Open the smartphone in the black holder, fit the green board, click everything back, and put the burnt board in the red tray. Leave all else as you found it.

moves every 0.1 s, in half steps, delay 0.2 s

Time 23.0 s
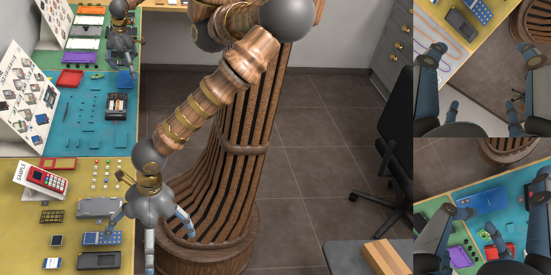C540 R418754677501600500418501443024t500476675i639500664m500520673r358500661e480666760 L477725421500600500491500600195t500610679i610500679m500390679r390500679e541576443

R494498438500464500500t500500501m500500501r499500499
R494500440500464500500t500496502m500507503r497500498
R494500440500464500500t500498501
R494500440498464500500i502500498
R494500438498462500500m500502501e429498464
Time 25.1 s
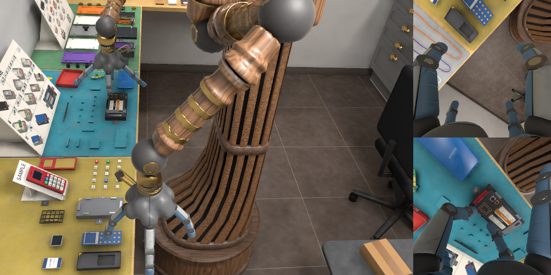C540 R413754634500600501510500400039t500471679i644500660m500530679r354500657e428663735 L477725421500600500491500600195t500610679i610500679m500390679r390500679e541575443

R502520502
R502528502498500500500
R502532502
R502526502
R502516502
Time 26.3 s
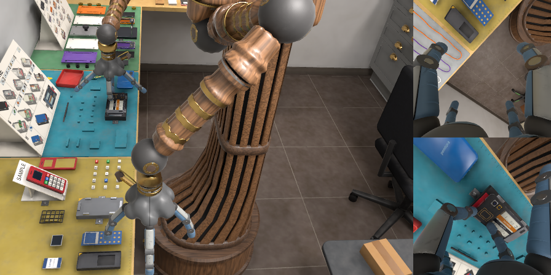C540 R413762634500600500510500400039t500471679i643500660m500529679r354500657e429667734 L477725421500600500491500600195t500610679i610500679m500390679r390500679e541575443

Rt500501500m500497499
Rt500506497i502500498m500489495r503500502
Rt500512493i498500501m500481490r506500505
Rt500516491i494500505m500475486r508500506
Ri493500506r508500506
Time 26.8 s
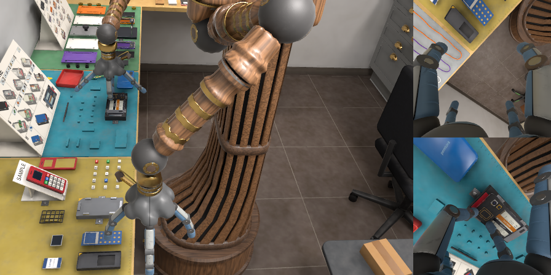C540 R413762634500600500510500400032t500475679i642500661m500526680r355500658e429667734 L477725421500600500491500600195t500610679i610500679m500390679r390500679e541575443

Ri494500504r508500506
Ri495500503r508500506
R500500504i495500503r508500505
R500498504i493500504r508500505
R502496502i492500505r508500505
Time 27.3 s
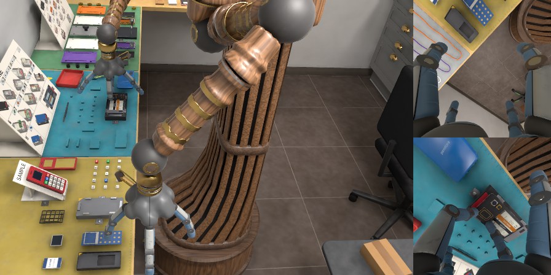C540 R413762634500600499510499400032t500475679i631500669m500526679r366500667e429667734 L477725421500600500491500600195t500610679i610500679m500390679r390500679e541575443

R502494502i493500504r508500505
Ri494500503r509500505
R502496502
hold
Ri497500501r504500502
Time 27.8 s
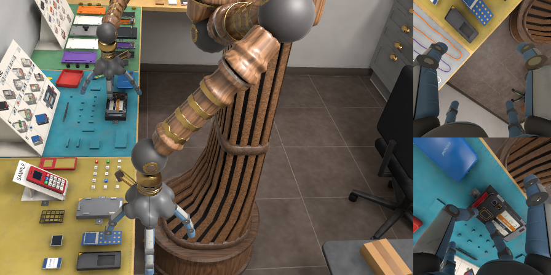C540 R413761634500600500510500400032t500475679i621500675m500526680r380500675e429667734 L477725421500600500491500600195t500610679i610500679m500390679r390500679e541575443

hold
Ri497500501
hold
R500496502
R500490502
R502482502
R502476504
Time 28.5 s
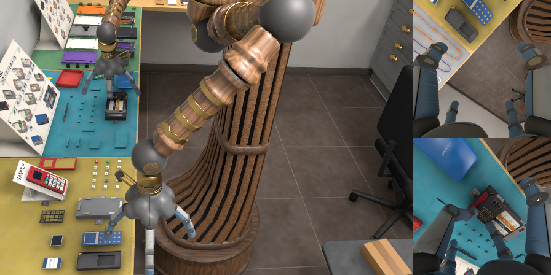C540 R413760634500600500510500400032t500475679i616500677m500526680r384500677e429667734 L477725421500600500491500600195t500610679i610500679m500390679r390500679e541575443

R502472504
R502472502
R502482500
hold
hold
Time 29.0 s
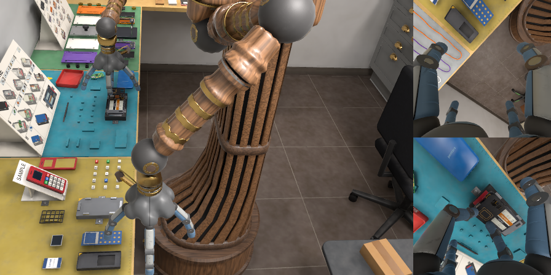C540 R413754634500600500510500400032t500475679i616500677m500526680r384500677e429663735 L477725421500600500491500600195t500610679i610500679m500390679r390500679e541575443

hold
R506500486t500515492i499500500m500478487
R509500466t500513493m500479489
R514498446m500480489
R520498427t500512494m500481490e450524434
